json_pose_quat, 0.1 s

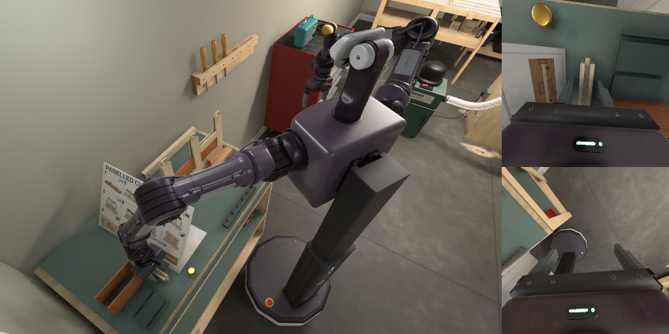R 430 -275 330, 0 0 -100, 0 -100 0, 110. L 133 628 31, -12 -7 -99, -51 86 0, 40. Base. Camera -296 528 1050, 54 -35 -76, -50 -87 5
{"right": {"position": [0.430, -0.275, 0.330], "rotation": [0.000, 1.000, 0.000, -0.001], "gripper": 0.110}, "left": {"position": [0.133, 0.628, 0.031], "rotation": [0.066, 0.264, -0.962, 0.020], "gripper": 0.040}, "base": [0.000, 0.000, 0.000]}

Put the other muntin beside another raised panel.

{"right": {"position": [0.430, -0.276, 0.330]}, "left": {"position": [0.134, 0.628, 0.031], "rotation": [0.064, 0.264, -0.962, 0.017], "gripper": 0.000}}
